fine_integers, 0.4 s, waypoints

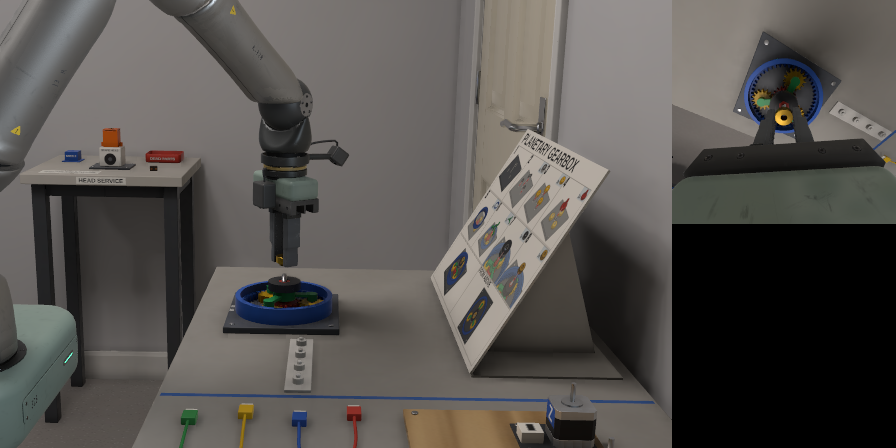R 427 243 93, 0 0 -100, 55 -84 0, 24. Base. Camera 480 -973 422, 2 97 -22, 100 -1 2
42652,24296,9321,-30096,-8977,-20,2373,0,0,0

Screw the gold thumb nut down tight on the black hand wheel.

42638,24305,8323,-29421,-11000,-20,123,2,11,0
